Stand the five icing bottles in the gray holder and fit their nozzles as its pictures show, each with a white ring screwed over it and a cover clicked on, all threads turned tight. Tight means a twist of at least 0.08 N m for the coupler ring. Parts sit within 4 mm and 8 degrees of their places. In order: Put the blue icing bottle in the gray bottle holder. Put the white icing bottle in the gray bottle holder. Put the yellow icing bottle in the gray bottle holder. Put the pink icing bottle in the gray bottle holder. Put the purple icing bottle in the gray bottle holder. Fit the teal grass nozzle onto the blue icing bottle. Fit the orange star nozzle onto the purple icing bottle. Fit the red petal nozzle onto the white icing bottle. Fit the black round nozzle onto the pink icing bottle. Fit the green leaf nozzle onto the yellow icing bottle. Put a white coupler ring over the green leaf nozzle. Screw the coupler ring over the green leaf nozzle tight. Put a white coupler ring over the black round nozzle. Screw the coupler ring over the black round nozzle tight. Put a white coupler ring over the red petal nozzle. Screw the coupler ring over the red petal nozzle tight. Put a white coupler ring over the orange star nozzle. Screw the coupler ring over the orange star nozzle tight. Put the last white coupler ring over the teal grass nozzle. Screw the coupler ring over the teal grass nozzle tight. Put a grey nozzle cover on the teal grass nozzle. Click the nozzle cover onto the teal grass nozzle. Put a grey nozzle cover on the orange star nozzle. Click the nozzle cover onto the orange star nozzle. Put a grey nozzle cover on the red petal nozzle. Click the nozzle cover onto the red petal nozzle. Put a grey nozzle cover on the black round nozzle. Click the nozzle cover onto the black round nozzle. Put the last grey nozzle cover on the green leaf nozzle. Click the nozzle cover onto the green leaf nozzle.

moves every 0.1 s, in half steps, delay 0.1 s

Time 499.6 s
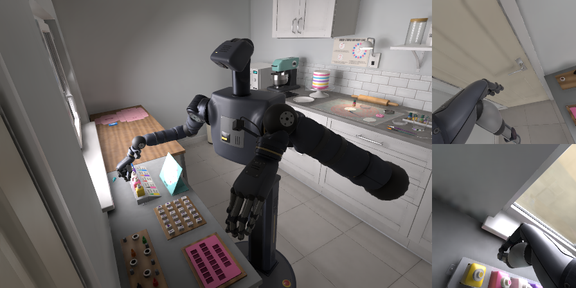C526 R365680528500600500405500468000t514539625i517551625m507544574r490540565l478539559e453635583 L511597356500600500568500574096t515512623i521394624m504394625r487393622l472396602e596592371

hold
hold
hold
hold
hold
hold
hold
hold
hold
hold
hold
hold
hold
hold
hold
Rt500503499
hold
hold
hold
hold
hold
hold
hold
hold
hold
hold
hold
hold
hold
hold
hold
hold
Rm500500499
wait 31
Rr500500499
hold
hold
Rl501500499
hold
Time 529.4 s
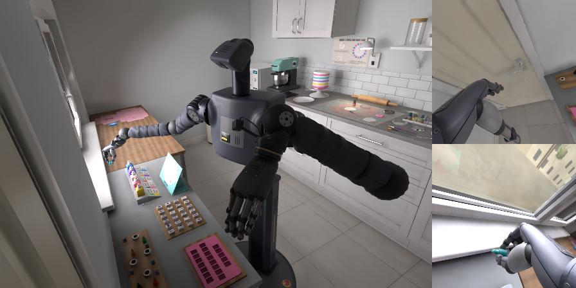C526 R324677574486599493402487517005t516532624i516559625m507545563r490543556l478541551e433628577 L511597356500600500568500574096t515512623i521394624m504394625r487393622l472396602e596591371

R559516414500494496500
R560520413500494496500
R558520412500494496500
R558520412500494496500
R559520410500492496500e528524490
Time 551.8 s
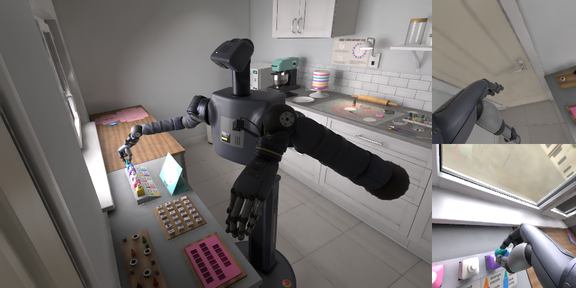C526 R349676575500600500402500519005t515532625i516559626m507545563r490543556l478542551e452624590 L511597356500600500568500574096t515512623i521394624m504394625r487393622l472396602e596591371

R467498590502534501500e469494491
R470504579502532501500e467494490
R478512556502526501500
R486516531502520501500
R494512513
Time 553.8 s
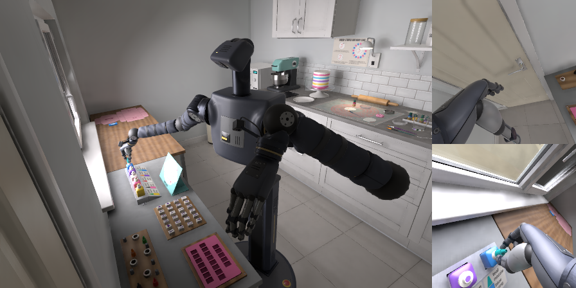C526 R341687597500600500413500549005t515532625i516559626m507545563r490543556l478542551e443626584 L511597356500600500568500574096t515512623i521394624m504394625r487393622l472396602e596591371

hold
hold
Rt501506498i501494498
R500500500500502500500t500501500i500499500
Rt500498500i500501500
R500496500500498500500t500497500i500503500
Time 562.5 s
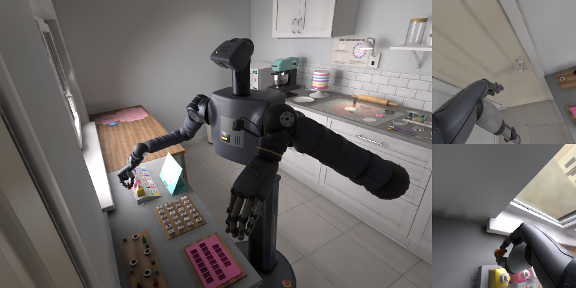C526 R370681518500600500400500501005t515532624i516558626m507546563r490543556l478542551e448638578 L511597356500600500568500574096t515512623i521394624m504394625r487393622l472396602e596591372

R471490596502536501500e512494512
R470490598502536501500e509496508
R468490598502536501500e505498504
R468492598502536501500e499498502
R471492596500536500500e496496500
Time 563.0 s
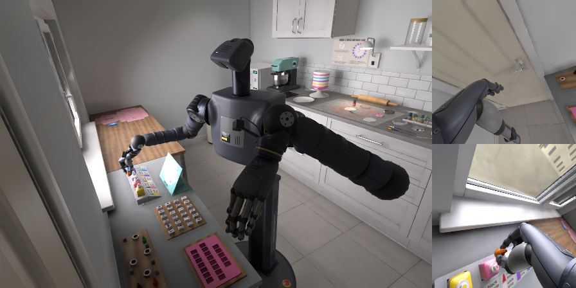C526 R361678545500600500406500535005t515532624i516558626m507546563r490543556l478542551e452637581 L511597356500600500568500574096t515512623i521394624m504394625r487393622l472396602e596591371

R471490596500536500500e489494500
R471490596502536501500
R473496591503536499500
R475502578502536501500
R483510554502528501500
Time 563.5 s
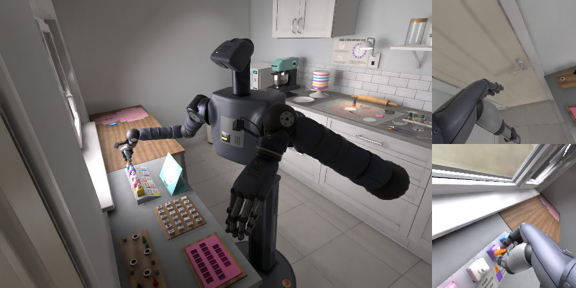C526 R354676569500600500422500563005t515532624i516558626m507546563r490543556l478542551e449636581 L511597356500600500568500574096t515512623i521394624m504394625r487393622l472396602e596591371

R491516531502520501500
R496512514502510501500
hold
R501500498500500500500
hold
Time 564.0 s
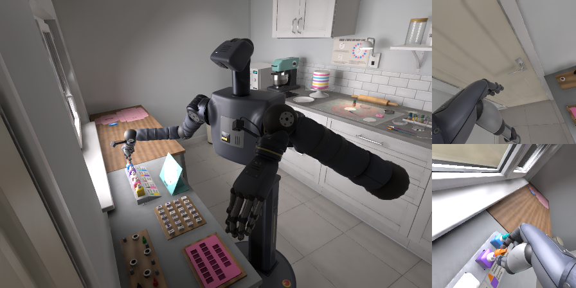C526 R351678580500600500436500577005t515532624i516558626m507546563r490543556l478542551e446636579 L511597356500600500568500574096t515512623i521394624m504394625r487393622l472396602e596591371

hold
hold
R501512503
R503526503
R503528503e504504500
R501524503e502502501
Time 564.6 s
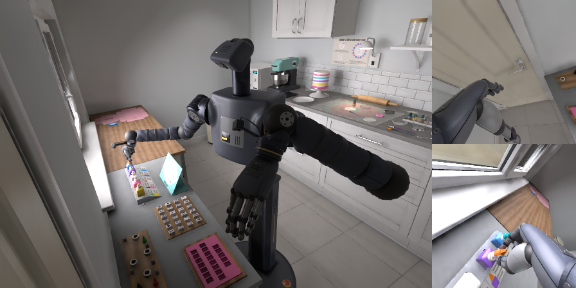C526 R351681580500600500436500577005t515532624i516558626m507546563r490543556l478542551e446637578 L511597356500600500568500574096t515512623i521394624m504394625r487393622l472396602e596591371

R500520500e501502498
R500518500
R500514500
R500510500
R500504500
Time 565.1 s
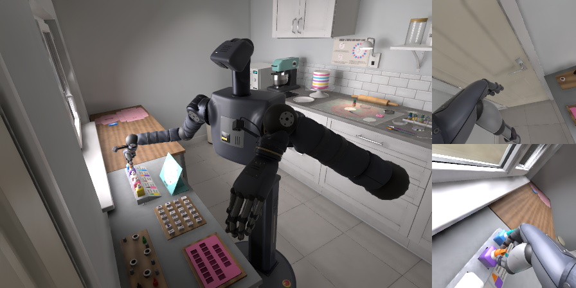C526 R351687581500600500436500577005t515532624i516558626m507546563r490543556l478542551e447638578 L511597356500600500568500574096t515512623i521394624m504394625r487393622l472396602e596591371

hold
R500504500
hold
Rt500508498i501491497
R500502500500502500500t500503499i500497499
R500500500t500499500i500501500
Rt500498500i500502500
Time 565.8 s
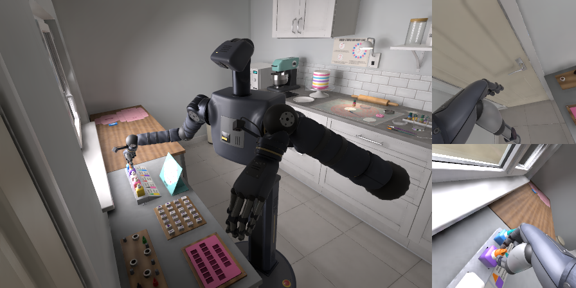C526 R351687581500600500436500577006t515531624i516559626m507546563r490543556l478542551e447638578 L511597356500600500568500574096t515512623i521394624m504394625r487393622l472396602e596591371

R500496500500498500500t500497500i500503500
R500480500500492500500t500496500i499504500
R500462500500486500500t500491500i499511500m500498504r500498504l500499501
R502444496500480500500t500494500m500497505l501498505
R506434485500474500500m500499505r500498507l500499504
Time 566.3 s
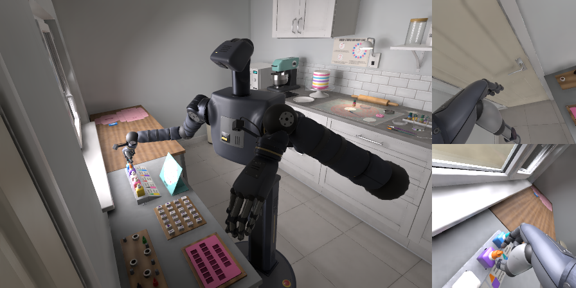C526 R351681580500600500431500572017t515524624i515567626m507544564r490542558l478541552e448637579 L511597356500600500568500574096t515512623i521394624m504394625r487393622l472396602e596591371

R518448458500472500500m500500503r500500504l500499503
R530472430500472500500m500500506r500500504l500500502e522494514
R538490412500472500500m500500503r500500502
R540496402500472500500m500500502r500500502l501500502
R542500398498472499500m500500502r500500502
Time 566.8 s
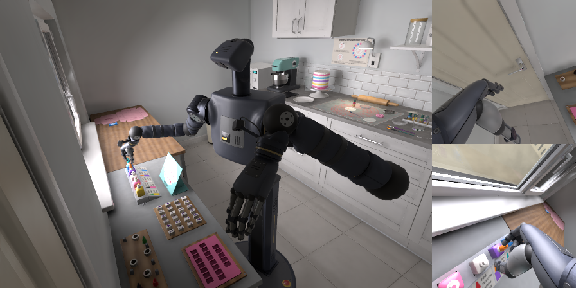C526 R358672564499600501414499551021t515522624i515572626m507543571r490541564l478540557e453634584 L511597356500600500568500574096t515512623i521394624m504394625r487393622l472396602e596591371

R542504398498472499500l500500502e507504499
R542504398498472499500r500499501e501502498
R542502398501472498500m500501502e493504495
R542502398501472498500e486504492
R540502398498472499500e482504490
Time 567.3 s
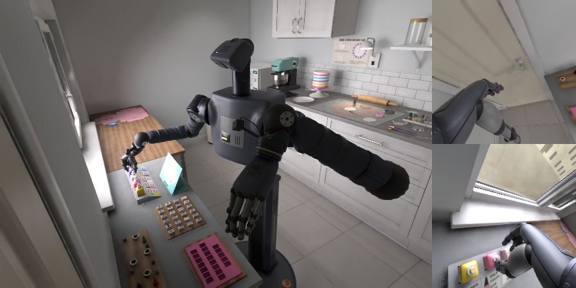C526 R370672535500600501403499526021t515522624i515572626m507543574r490540566l478540559e454636583 L511597356500600500568500574096t515512623i521394624m504394625r487393622l472396602e596591371

R542504398498472499500l501499501e478506486
R542504398498472499500e471508481
R542506398498472499500
R542508398498472499500
R541508400500472500500
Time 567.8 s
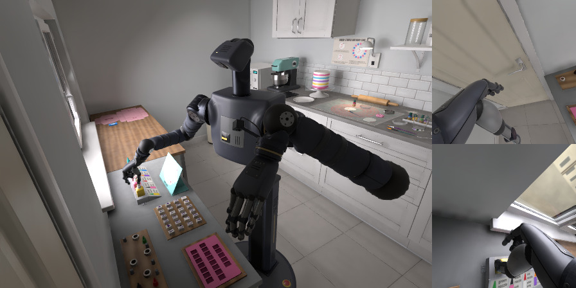C526 R382674507500600500400500499021t515522624i515572626m507544574r490540566l479539560e447638578 L511597356500600500568500574096t515512623i521394624m504394625r487393622l472396602e596591371

R541508400500470500500
R542508398498470499500
R542510398498472499500
R542510398498472499500
R542510398498472499500e478528431
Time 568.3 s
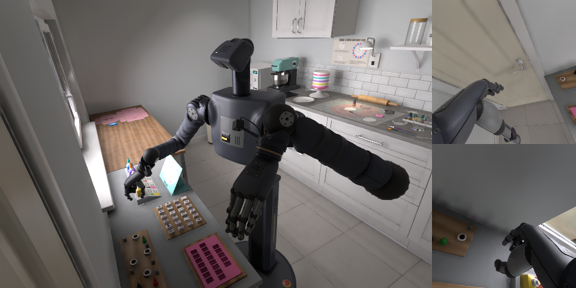C526 R392676481500600500403500475021t515522624i515572626m507544574r490540566l479539560e438645564 L511597356500600500568500574096t515512623i521394624m504394625r487393622l472396602e596591371

R542508398500472500500
R541508400500472500500
R542510398498472499500
R542510398498472499500
R543510401498472499500
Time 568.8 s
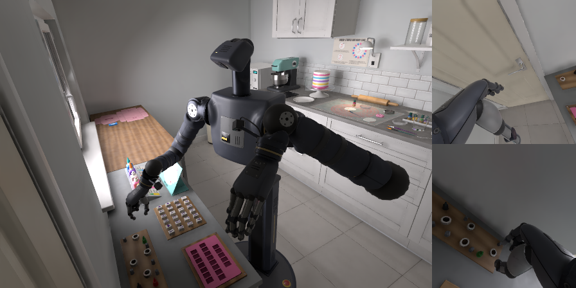C526 R405679450500600500415500447021t515522624i515572626m507544574r490540566l479539560e434653543 L511597356500600500568500574096t515512623i521394624m504394625r487393622l472396602e596591371

R543512401498472499500
R541514400500472500500
R541516400500472500500
R541516400498472499500
R541516400498472499500e500494424
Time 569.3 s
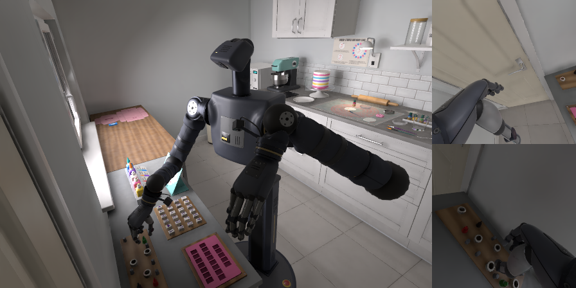C526 R417683422500600501432500426021t515522624i515572626m507544574r490540566l479539560e434657520 L511597356500600500568500574096t515512623i521394624m504394625r487393622l472396602e596591371

R540518402498472499500
R538524408498472499500
R530538430498472499500
R520548454498474499500
R510548478498480499500
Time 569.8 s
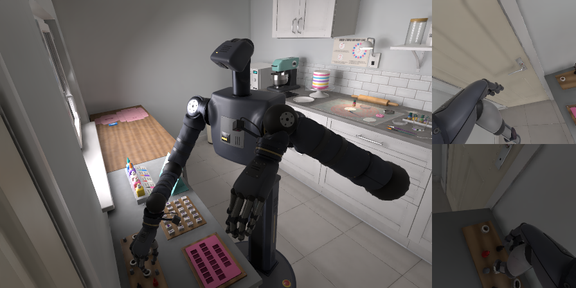C526 R427691398500600501455501411021t515522624i515572626m507544574r490540566l479539560e436654500 L511597355500600500568500574096t515512623i521394624m504394625r487393622l472396602e596591371

R502540494498486499500
R499524502498492499500
hold
hold
hold
R499520502t500504500i500493499
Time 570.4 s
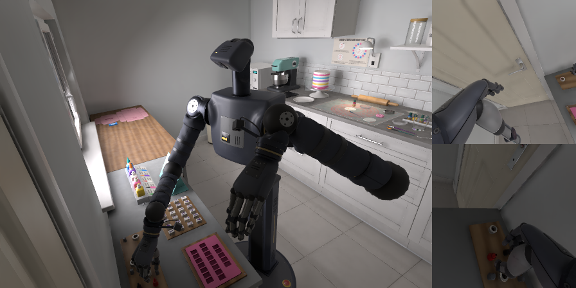C526 R428698396500600500463500407021t515522624i515572626m507544574r490540566l479539560e436654499 L511597356500600500568500574096t515512623i521394624m504394625r487393622l472396602e596591371

R499542502
R501548503t500504500i500494500
R502542501t500504500i500496500
R500530500i500496500
R499518502t500503500i501495500
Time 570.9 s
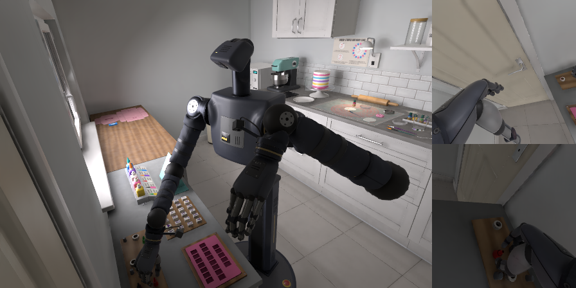C526 R428706397500600500463500407014t515526624i515566625m507544574r490540566l479539560e439656500 L511597356500600500568500574096t515512623i521394624m504394625r487393622l472396602e596591371

R499508502t500504500i501495500
Rt500504500i501496500
R500500500t500504500i500495500
Rt500502499i500497499
Rt501506498i501493497m500500498r500501498l500501498
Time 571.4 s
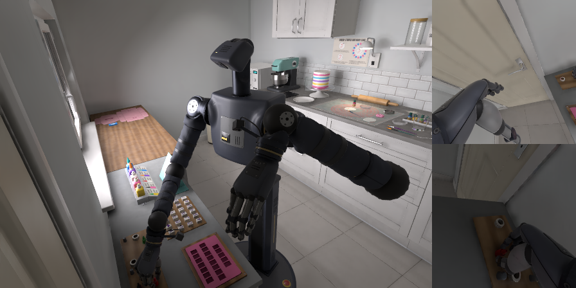C526 R428709397500600500463500407007t515530624i516560626m507544575r490540566l479539560e439656500 L511597356500600500568500574096t515512623i521394624m504394625r487393622l472396602e596591371

Rt501509497i502491496m500500497r500500497l501500497
R500496500
R500490500t501510497i501491497m500500497r500500497l501500497
R500482500m500500497r500500497
R500478500m500500497l500500498
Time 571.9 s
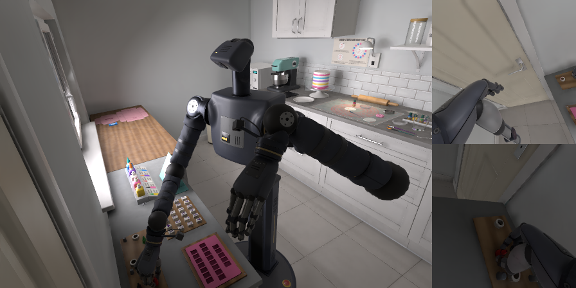C526 R428709396500600500463500407005t515531624i516558625m507544571r490540563l479539557e439656500 L511597356500600500568500574096t515512623i521394624m504394625r487393622l472396602e596591371

R497484501m500500497r500500497l500500498
Rt501510498i502490497m500500497l500500498
R500500500m500500497r500501497l500501498
hold
Rt501510497m500500497l500501498
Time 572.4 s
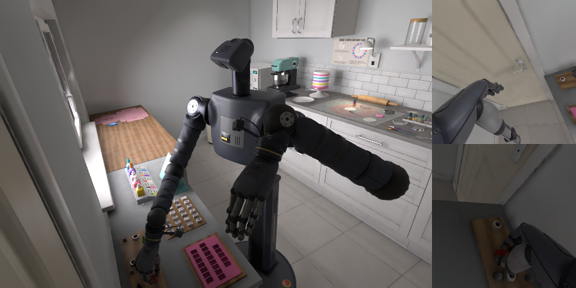C526 R428706397500600500463500407005t515531624i516559625m507544567r490540559l479540553e438656500 L511597356500600500568500574096t515512623i521394624m504394625r487393622l472396602e596591371

Rr499501499
R500490500500504500500
R498474504500510500500m500501498r500501499l500501499
R493462521500518500500
R481458548500526500500
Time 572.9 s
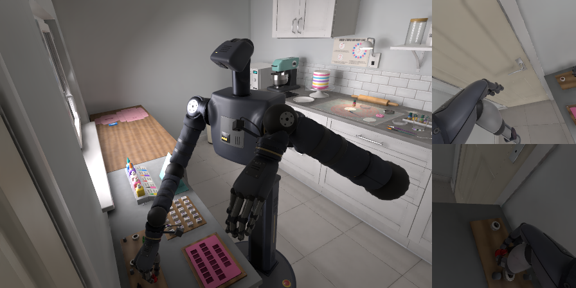C526 R428704397500600500461500408005t515531624i516559625m507544564r490541557l478541551e439656500 L511597356500600500568500574096t515512623i521394624m504394625r487393622l472396602e596591371

R470466574500532500500r500501499e493508556
R463476591500532500500e491506570
R459482600503532499500e495506576
R458486602503532499500e499504578
R461486601500532500500e499500578
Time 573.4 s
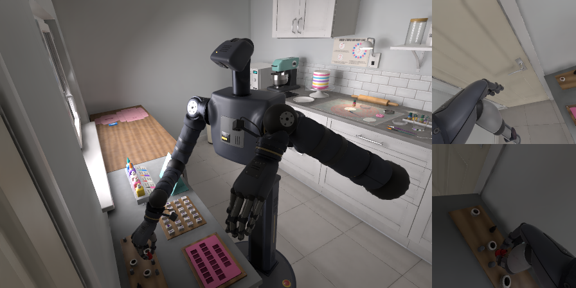C526 R419694417500600500436500423006t515531624i516559625m507545562r490542556l478541551e438658516 L511597356500600500568500574096t515512623i521394624m504394625r487393622l472396602e596591372

R459486600500532500500
R459486600502532501500
R459486600502532501500
R459486600500532500500
R461488601501532498500
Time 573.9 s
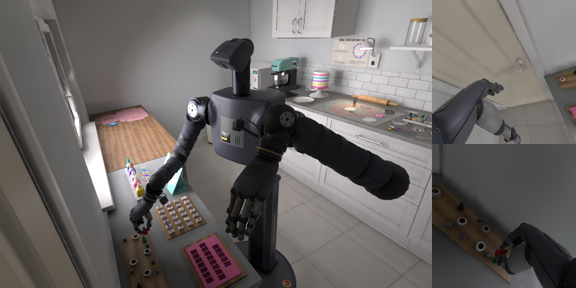C526 R408690445500600499415500447006t515531624i516559625m507545562r490542556l478541551e438657538 L511597356500600500568500574096t515512623i521394624m504394625r487393622l472396602e596591371

R461488601503532499500
R458486602502532501500e503472569
R459486600502530501500
R459486600502530501500
R459486600500532500500
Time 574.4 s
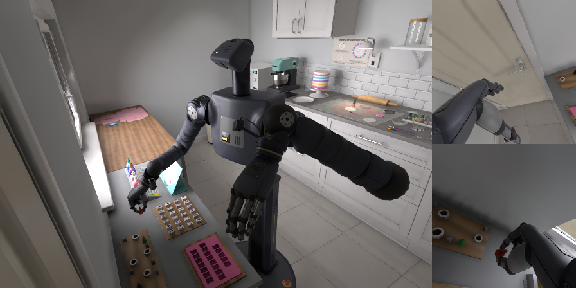C526 R397686473500600500403500475006t515531624i516559625m507545562r490542556l478541551e440650558 L511597356500600500568500574096t515512623i521394624m504394625r487393622l472396602e596591371

R459486600500532500500
R459486600502532501500
R459486600502532501500e518470545
R461486601502532501500e519472541
R461486601501532498500e522478534
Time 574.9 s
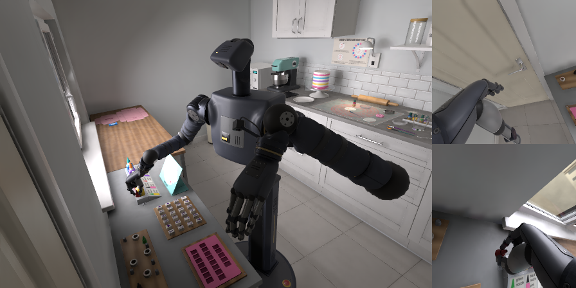C526 R385682501500600499400500505006t515531624i516559625m507545562r490542556l478541551e446642573 L511597356500600500568500574096t515512623i521394624m504394625r487393622l472396602e596591371

R459486600501532498500e521484527
R459486600502532501500e521488522
R459488600502532501500e519490517
R459488600502532501500e514492513
R459488600502532501500e509494510
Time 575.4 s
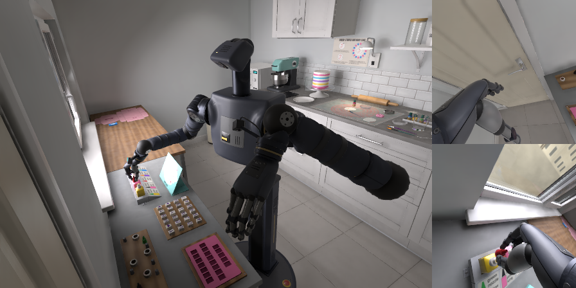C526 R374678529500600500406501535006t515531624i516559625m507545562r490542556l478541551e452637580 L511597356500600500568500574096t515512623i521394624m504394625r487393622l472396602e596591371

R461490601500532500500e503494508
R460492596502532501500e498494504
R463496589502532501500e492496499
R471504572502528501500e489500495
R482514547502522501500e492504494
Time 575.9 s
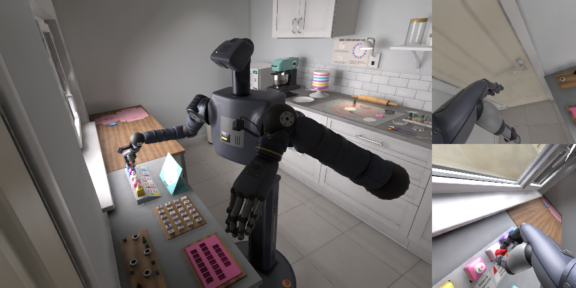C526 R363676556500600500422500562006t515531624i516559625m507545562r490542556l478541551e452636582 L511597356500600500568500574096t515512623i521394624m504394625r487393622l472396602e596591371

R490514522502514501500
R497508507
hold
R500500500500500500500t502510497r499501500
hold
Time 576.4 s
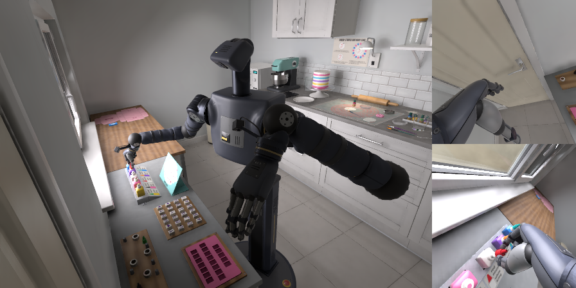C526 R360679563500600500429500570006t515531624i516559625m507545562r490542556l478541551e451636581 L511597356500600500568500574096t515512623i521394624m504394625r487393622l472396602e596591371

R500506500
R497518501
R497526501
R498526499
R500524500
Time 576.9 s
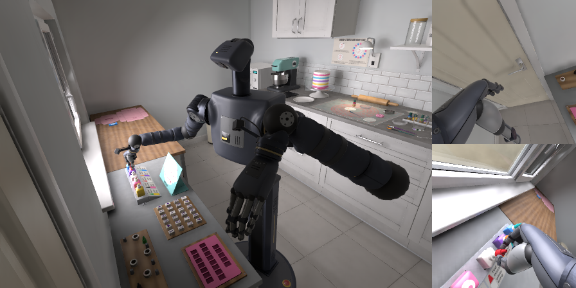C526 R359682563500600500429500570005t516531624i516559625m507545562r490543556l478541551e451637580 L511597356500600500568500574096t515512623i521394624m504394625r487393622l472396602e596591371

R500518500
R500514500
R500512500
R500508500
R500504500
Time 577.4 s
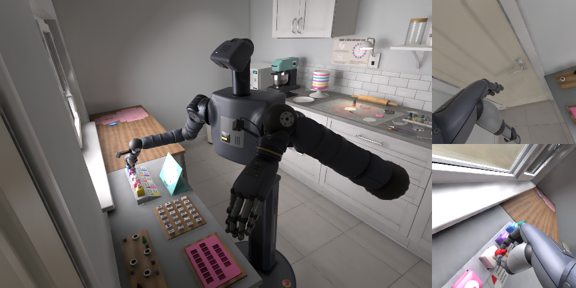C526 R359687563500600500429500570005t516531624i516559625m507545562r490543556l478541551e451639579 L511597356500600500568500574096t515512623i521394624m504394625r487393622l472396602e596591371

hold
hold
Rt500505499i500495499
R500500500500502500500t500499500i500499500
Rt500498500i500501500
R500496500500498500500t500497500i500503500
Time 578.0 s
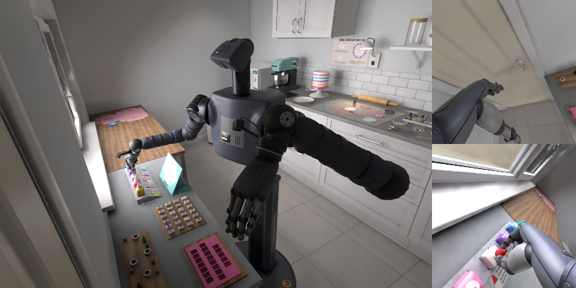C526 R359687563500600500430500571007t516530624i516559626m507545562r490543556l478541551e451639579 L511597356500600500568500574096t515512623i521394624m504394625r487393622l472396602e596591371

R500482500500490500500t500497500i500504500
R500464500500482500500t500493500i500510500m500500502r500499502l500499501
R502444496500472500500t500494500i500509500m500497504r500500504l501498505e507468529
R503436488500466500500i499507500m499498508r500499504l500499504e508464532
R512454462500464500500m499498508r501497504l501498504e510476522
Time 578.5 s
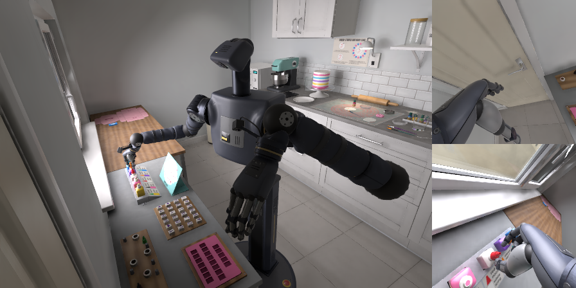C526 R359678562500600500419500558018t516523624i516569625m507544565r490543559l478540553e453635583 L511597356500600500568500574096t515512623i521394624m504394625r487393622l472396602e596591371

R522480435500462500500i499502500m500500506r500498504l501499504
R529498414500462500500m500500502r500499504l501499504
R532508401500464500500m500501502r500500504l500501503
R532512396500464500500r500500502l500500501e488500497
R532514396498464499500r500500502l500500501e480496496
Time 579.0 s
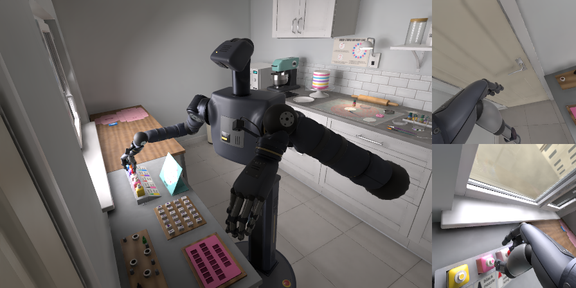C526 R367675541500600501403499526020t515522624i515572625m506543573r490540565l479539559e454632585 L511597356500600500568500574096t515512623i521394624m504394625r487393622l472396602e596591371

R533514399498464499500m500500501r500500501
R533512399498464499500m500500501
R532512396498462499500
R532514396500462500500
R532512396500464500500e456502476
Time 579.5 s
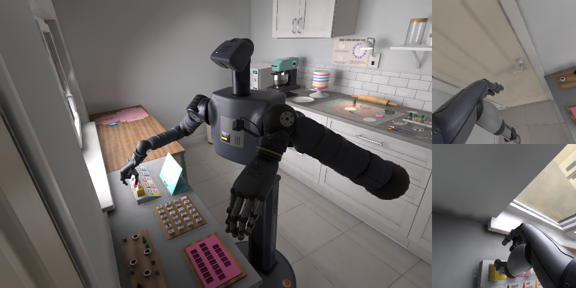C526 R376679512500600501400500491021t515522624i515572625m506543574r490540566l478539560e447633582 L511597356500600500568500574096t515512623i521394624m504394625r487393622l472396602e596591371

R533512399498464499500
R533512399498464499500
R531512398498464499500
R532512396498464499500
R532514396498462499500
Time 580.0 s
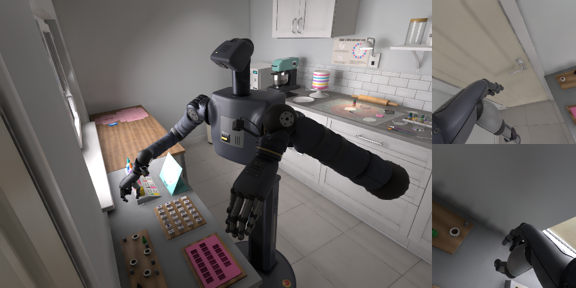C526 R385682484500600501410500457021t515522624i515572625m506543574r490540566l478539560e436636572 L511597356500600500568500574096t515512623i521394624m504394625r487393622l472396602e596591371

R532514396498462499500
R533514399498464499500
R534512397498464499500
R534512397500464500500
R532512396500464500500
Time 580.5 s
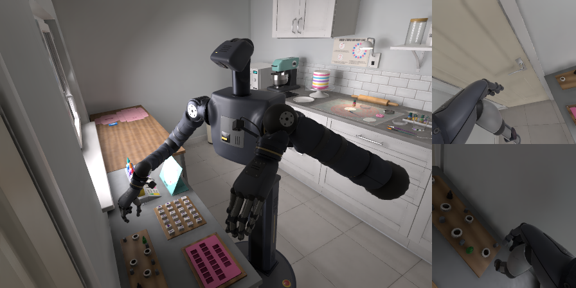C526 R394686455500600500431500428021t515522624i515572625m506543574r490540566l478539560e429645553 L511597356500600500568500574096t515512623i521394624m504394625r487393622l472396602e596591371

R532512396498464499500
R534512397498464499500
R533512399498462499500
R533512399498462499500
R531512398498464499500
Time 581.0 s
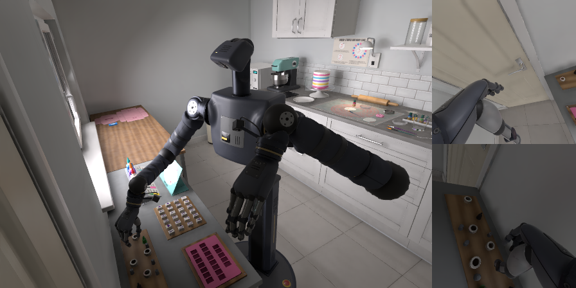C526 R402689429500600501457501410021t515522624i515572625m506543574r490540566l478539560e425649530 L511597356500600500568500574096t515512623i521394624m504394625r487393622l472396602e596591371

R532512396500464500500
R533514399500464500500
R532516407497464501500
R527518418497466501500
R518522443498472499500
